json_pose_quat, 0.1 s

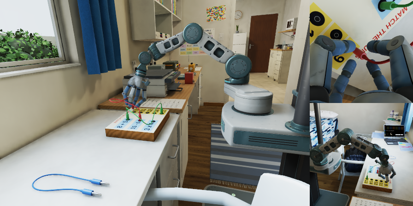R 648 -50 844, 24 31 -92, 96 8 28, 36, tips 0 -28 157, 27 0 158, 0 27 157, -28 0 158. Base. Camera 198 800 1140, 33 -90 -30, -94 -33 -5
{"arm": {"position": [0.648, -0.050, 0.844], "rotation": [0.014, -0.648, -0.734, -0.201], "gripper": 0.036, "thumb": [0.000, -0.028, 0.157], "index": [0.027, 0.000, 0.158], "middle": [0.000, 0.027, 0.157], "ring": [-0.028, 0.000, 0.158]}, "base": [0.000, 0.000, 0.000]}

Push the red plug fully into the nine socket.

{"arm": {"position": [0.646, -0.050, 0.844], "rotation": [-0.006, -0.647, -0.738, -0.192], "gripper": 0.014, "thumb": [0.000, -0.016, 0.157], "index": [0.014, 0.000, 0.158], "middle": [0.000, 0.017, 0.157], "ring": [-0.016, 0.000, 0.158]}}
